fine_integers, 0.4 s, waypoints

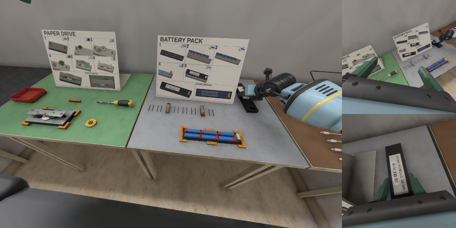R 757 -342 19, 65 4 -76, 7 -100 1, 51. L 396 241 452, 83 -27 -50, -48 -79 -38, 110. Base. Camera 210 9 430, 65 8 -75, 12 -99 0
75710,-34202,1938,-29261,-1031,-10866,5061,39623,24092,45212,-24650,9944,-15376,11000,0,0,0

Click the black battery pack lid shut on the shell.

67824,-33833,9353,-29262,-1032,-10861,4031,39623,24094,45212,-24647,9947,-15376,11000,11,-10,0
